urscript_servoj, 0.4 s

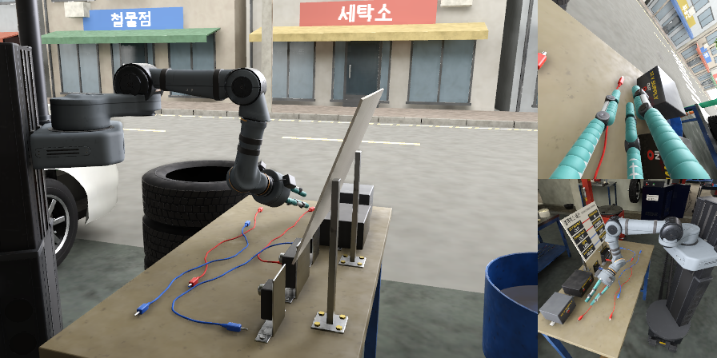R joints -21 50 83 107 -35 -84 104, 675 73 58, 75 51 -41, 34 23 91, 28. Torso joints 860. Base. Camera 154 -1252 461, 29 93 -23, 95 -30 1
servoj([-0.3663, 0.8674, 1.4553, 1.8732, -0.6104, -1.4655, 1.8171])
rq_move(199)
set_torso([0.860])
set_base([0.000, 0.000, 0.0000])

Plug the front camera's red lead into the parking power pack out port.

servoj([-0.3144, 0.7442, 1.4774, 1.7238, -0.7332, -1.3773, 1.8967])
set_base([0.000, 0.000, -0.0002])
